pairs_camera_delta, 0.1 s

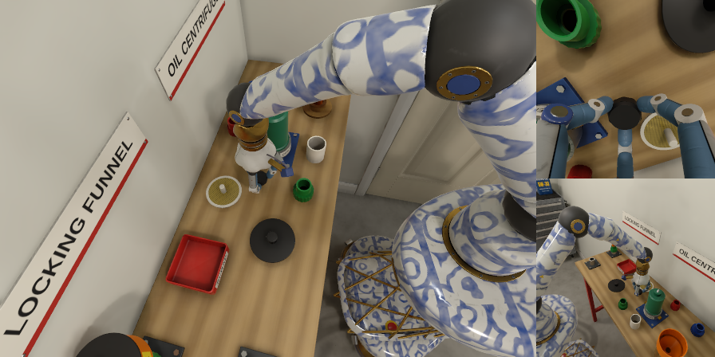R -22 -2 716, 6 51 86, -94 31 -12, 33, tips 0 -25 146, 21 11 145, -22 12 145. Base. Camera 665, -6 -50 -86

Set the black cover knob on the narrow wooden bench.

position x=+1 y=+7 z=+12 rotation rx=+0.2 ry=+1.6 rz=+2.8 grip=-15 thumb thumb_x=+0 thumb_y=+18 thumb_z=-8 index index_x=-21 index_y=-11 index_z=-11 middle middle_x=+21 middle_y=-14 middle_z=-12 | base forward=+0 left=+0 turn_left=+0.0
